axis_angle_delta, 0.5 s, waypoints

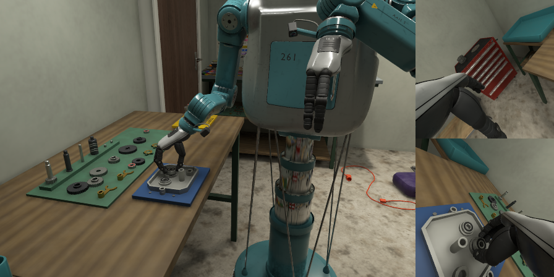R 304 -359 43, 1 -1 -100, 51 -86 2, 25, tips 16 26 124, 24 66 125, 6 66 125. L 468 66 316, 0 0 -100, -100 0 0, 96, tips 15 12 123, 21 -106 124, 4 -106 125. Base. Camera 1014 95 471, -85 -38 -37, -40 91 -2

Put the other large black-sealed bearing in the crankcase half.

right position: 0.2 0.0 -0.5; rotation: 0.75 0.15 0.65 0.1; gripper: 1.1; thumb: 0.0 1.0 -0.2; index: -0.1 -0.5 -0.1; middle: 0.1 -0.5 -0.2
left position: 0.0 0.0 0.0
base: 0.0 0.0 0.0
